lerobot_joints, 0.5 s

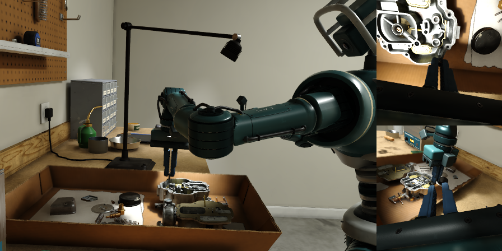R joints 58 14 -68 102 -101 31 -44, 407 193 183, 6 98 -21, 91 3 42, 12. L joints 62 71 -57 108 83 -98 -18, 417 367 88, 0 1 -100, 79 61 0, 6. Torso joints 429. Camera -231 1007 368, 67 -73 -16, -73 -68 6
{"right_j1.pos": 57.6, "right_j2.pos": 14.2, "right_j3.pos": -68.0, "right_j4.pos": 101.9, "right_j5.pos": -101.1, "right_j6.pos": 30.9, "right_j7.pos": -43.5, "right_grip.pos": 11, "left_j1.pos": 61.5, "left_j2.pos": 70.6, "left_j3.pos": -57.4, "left_j4.pos": 107.8, "left_j5.pos": 82.6, "left_j6.pos": -98.1, "left_j7.pos": -18.4, "left_grip.pos": 6, "t1.pos": 428.8}

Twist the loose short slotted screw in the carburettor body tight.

{"right_j1.pos": 57.6, "right_j2.pos": 14.2, "right_j3.pos": -68.0, "right_j4.pos": 101.8, "right_j5.pos": -101.1, "right_j6.pos": 30.9, "right_j7.pos": -43.5, "right_grip.pos": 11, "left_j1.pos": 61.4, "left_j2.pos": 70.6, "left_j3.pos": -57.4, "left_j4.pos": 107.6, "left_j5.pos": 82.8, "left_j6.pos": -97.9, "left_j7.pos": -81.6, "left_grip.pos": 3, "t1.pos": 428.6}
